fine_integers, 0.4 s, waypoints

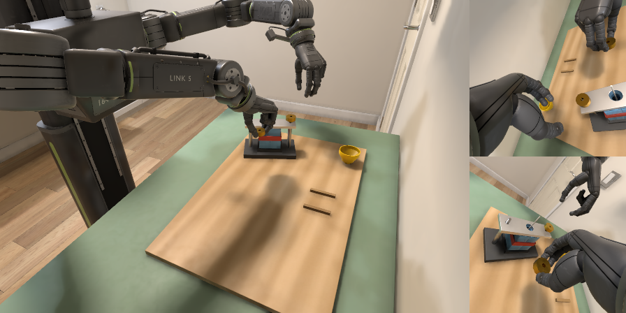R 514 46 921, 6 10 -99, 41 90 12, 18, tips 12 25 104, 20 57 105, 5 54 104, -9 36 47, -18 35 43. L 573 222 969, -1 0 -100, -72 70 0, 36, tips 13 -15 104, 20 -63 105, 6 -64 105, -9 -34 56, -18 -33 50. Base. Camera 736 -518 1261, -38 73 -57, 90 44 -4
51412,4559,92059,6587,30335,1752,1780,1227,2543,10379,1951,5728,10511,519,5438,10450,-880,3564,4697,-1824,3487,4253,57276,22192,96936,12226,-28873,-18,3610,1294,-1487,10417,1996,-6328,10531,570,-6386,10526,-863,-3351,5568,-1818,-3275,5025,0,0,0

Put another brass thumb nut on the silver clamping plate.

45275,13190,92761,169,31331,1881,298,1524,5039,9287,1767,4217,10012,491,4422,10035,-899,3584,4670,-1764,3409,4318,57284,22235,96921,12224,-28873,-16,3604,1304,-1410,10418,1996,-6380,10549,576,-6410,10522,-868,-3342,5570,-1797,-3294,4969,-18,21,0
